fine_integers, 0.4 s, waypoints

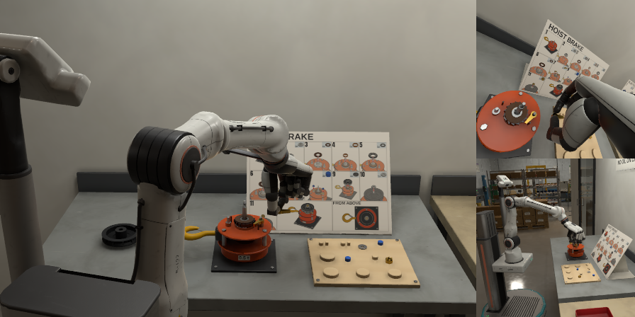R 642 -92 960, 1 -2 -100, 98 -18 1, 1, tips 24 49 155, 26 80 157, 9 64 89, -15 61 80, -31 59 72. Base. Camera -734 -374 1648, 90 26 -36, 27 -96 0
64225,-9186,96013,23935,20051,-77,143,2439,4949,15510,2570,8031,15707,923,6414,8868,-1462,6078,7953,-3108,5930,7181,0,0,0

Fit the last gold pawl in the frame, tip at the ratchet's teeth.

62909,-1835,99783,19063,24903,61,0,2553,5940,15068,2775,7146,15280,923,6417,8859,-1455,6085,7955,-3027,5892,7220,-10,8,0
